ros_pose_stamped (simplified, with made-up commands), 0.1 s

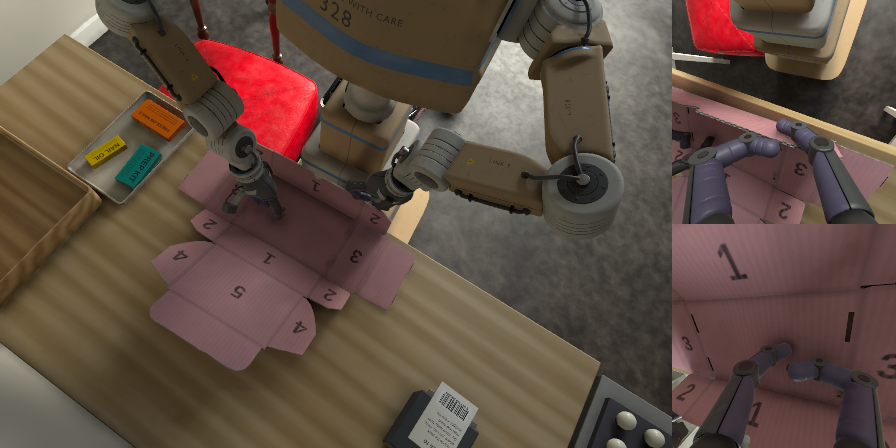R 373 -43 18, 1 32 -95, -14 -94 -32, 0, tips 0 1 146, 0 11 108. L 268 121 50, 2 -31 -95, -20 93 -31, 0, tips 0 -1 146, 0 -11 108. Base. Camera 698 216 945, -37 -13 -92, -48 88 6
right_pose: {position: {x: 0.3728, y: -0.0431, z: 0.0185}, orientation: {x: -0.984, y: 0.072, z: 0.006, w: 0.161}}
right_gripper: {position: 0.0000}
right_thumb: {thumb_x: 0.0000, thumb_y: 0.0009, thumb_z: 0.1457}
right_index: {index_x: 0.0000, index_y: 0.0108, index_z: 0.1083}
left_pose: {position: {x: 0.2678, y: 0.1212, z: 0.0498}, orientation: {x: 0.101, y: -0.982, z: 0.158, w: 0.008}}
left_gripper: {position: 0.0000}
left_thumb: {thumb_x: 0.0000, thumb_y: -0.0011, thumb_z: 0.1463}
left_index: {index_x: 0.0000, index_y: -0.0115, index_z: 0.1081}
base: {forward: 0.0000, left: 0.0000, turn_left: 0.000}

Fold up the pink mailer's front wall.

right_pose: {position: {x: 0.3707, y: -0.0441, z: 0.0075}, orientation: {x: -0.985, y: 0.071, z: 0.011, w: 0.157}}
right_gripper: {position: 0.0007}
right_thumb: {thumb_x: 0.0000, thumb_y: -0.0071, thumb_z: 0.1507}
right_index: {index_x: 0.0000, index_y: 0.0107, index_z: 0.1081}
left_pose: {position: {x: 0.2631, y: 0.1523, z: 0.0418}, orientation: {x: 0.021, y: -0.983, z: 0.181, w: 0.006}}
left_thumb: {thumb_x: 0.0000, thumb_y: 0.0003, thumb_z: 0.1464}
left_index: {index_x: 0.0000, index_y: -0.0119, index_z: 0.1088}
base: {forward: 0.0000, left: -0.0001, turn_left: 0.000}
